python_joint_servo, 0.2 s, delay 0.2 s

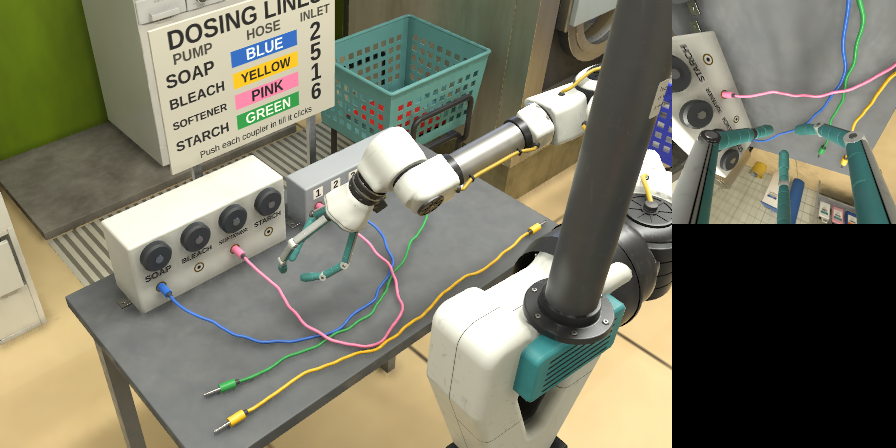R joints 91 52 -107 135 56 -50 -58, 516 -16 143, 35 46 -82, -87 48 -10, 36, tips 0 -24 200, 21 12 199, -21 12 199. Torso joints 431. Base. Camera -304 490 1024, 63 -46 -63, -59 -81 0
arm.servo_j([1.593, 0.902, -1.862, 2.355, 0.972, -0.872, -1.014])
arm.gripper.move(0.036)
arm.move_thumb(0.000, -0.024, 0.200)
arm.move_index(0.021, 0.012, 0.199)
arm.move_middle(-0.021, 0.012, 0.199)
torso.move(0.431)
base.move(0.000, 0.000, 0.000)

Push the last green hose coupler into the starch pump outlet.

arm.servo_j([1.476, 0.642, -1.895, 2.268, 0.861, -0.818, -1.036])
arm.move_thumb(0.000, -0.024, 0.199)
torso.move(0.428)
